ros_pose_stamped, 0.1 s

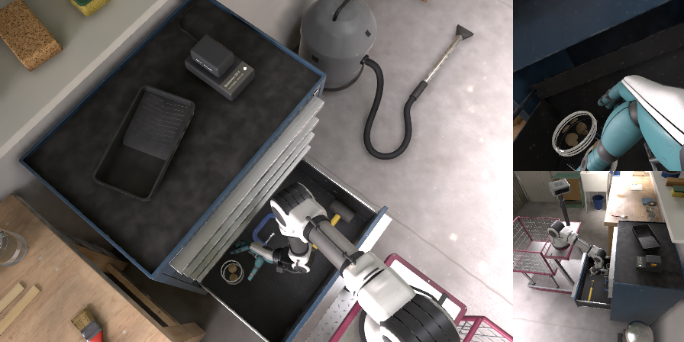R 703 -18 116, 26 79 -56, 95 -31 0, 96, tips 15 -12 123, 21 101 126, 4 106 125, -12 107 121. Camera 543 66 1673, 21 -24 -95, -78 -63 -1
pose: {position: {x: 0.7025, y: -0.0184, z: 0.1159}, orientation: {x: -0.714, y: -0.519, z: -0.381, w: 0.276}}
gripper: {position: 0.0960}
thumb: {thumb_x: 0.0149, thumb_y: -0.0123, thumb_z: 0.1229}
index: {index_x: 0.0211, index_y: 0.1013, index_z: 0.1256}
middle: {middle_x: 0.0043, middle_y: 0.1061, middle_z: 0.1250}
ring: {ring_x: -0.0124, ring_y: 0.1066, ring_z: 0.1214}

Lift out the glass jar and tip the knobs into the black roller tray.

pose: {position: {x: 0.7097, y: 0.0043, z: 0.0979}, orientation: {x: -0.715, y: -0.519, z: -0.380, w: 0.275}}
thumb: {thumb_x: 0.0149, thumb_y: -0.0103, thumb_z: 0.1229}
index: {index_x: 0.0211, index_y: 0.1043, index_z: 0.1246}
middle: {middle_x: 0.0043, middle_y: 0.1044, middle_z: 0.1250}
ring: {ring_x: -0.0124, ring_y: 0.1046, ring_z: 0.1214}
